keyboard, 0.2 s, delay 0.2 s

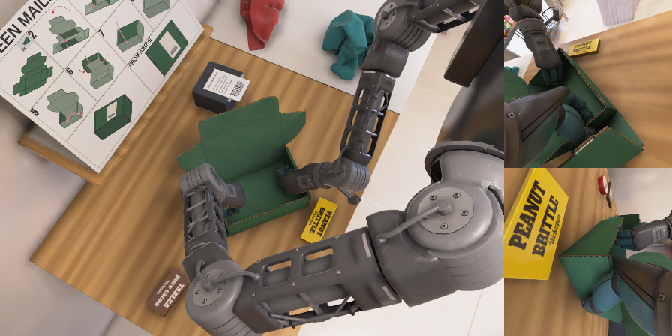R 68 1117 500, -13 75 65, -92 15 -35, 5, tips 15 36 124, 21 56 124, 4 56 124, -12 54 121. L -120 1096 392, -38 93 1, -89 -36 -29, 0, tips 15 -38 124, 25 -53 125, 6 -52 125, -11 -43 55. Base. Camera 1138, -4 91 42, 100 4 0

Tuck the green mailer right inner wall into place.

R> x5 L> a3 r4 w8 z22 thumb -1 10 0 index 1 -11 0 middle 0 -11 0 ring 1 2 5
